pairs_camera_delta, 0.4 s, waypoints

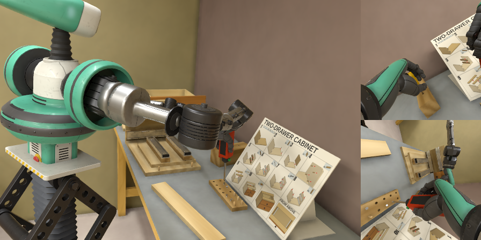R 163 103 1271, 28 75 60, -73 -24 64, 36, tips 14 19 124, 20 70 125, 3 70 125, -13 70 122, -29 65 109. L 149 45 1450, 55 80 25, -81 58 -7, 12, tips 16 -33 125, 24 -61 125, 7 -60 125, -10 -40 66, -21 -39 60. Base. Camera 646, 5 -95 -30

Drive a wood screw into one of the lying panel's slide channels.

R: position x=+0 y=-19 z=-6 rotation rx=+0.1 ry=+0.0 rz=-0.1 grip=-15 thumb thumb_x=+3 thumb_y=+44 thumb_z=-17 index index_x=+0 index_y=-25 index_z=-9 middle middle_x=+1 middle_y=-15 middle_z=-5 ring ring_x=+1 ring_y=-6 ring_z=-1 little little_x=+1 little_y=-1 little_z=+0 | L: position x=-1 y=+0 z=+0 grip=+1 thumb thumb_x=+0 thumb_y=+0 thumb_z=+0 index index_x=+0 index_y=+0 index_z=+0 middle middle_x=+0 middle_y=+0 middle_z=+0 ring ring_x=+0 ring_y=+0 ring_z=-1 little little_x=+0 little_y=+0 little_z=+0 | base forward=+0 left=+0 turn_left=+0.0
